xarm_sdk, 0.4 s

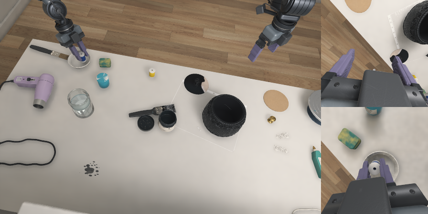R -53 -589 47, 35 13 -93, 33 -94 -1, 26. L 391 -20 220, 0 0 -100, 0 -100 0, 94. Base. Camera 659 -675 799, -38 30 -88, 51 86 8
right.set_servo_cartesian([-52.9, -588.7, 47.2, -179.5, -22.2, 19.4])
right.set_gripper_position(239)
left.set_servo_cartesian([391.3, -20.1, 219.8, 179.9, -0.1, 0.0])
left.set_gripper_position(850)
base.move(0.0, 0.0, 0.0)

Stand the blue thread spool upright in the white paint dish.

right.set_servo_cartesian([-53.5, -589.3, 36.2, -179.6, -22.3, 19.3])
right.set_gripper_position(384)
left.set_servo_cartesian([391.3, -20.6, 219.6, 179.9, -0.1, 0.0])
base.move(-0.1, -0.2, 0.0)
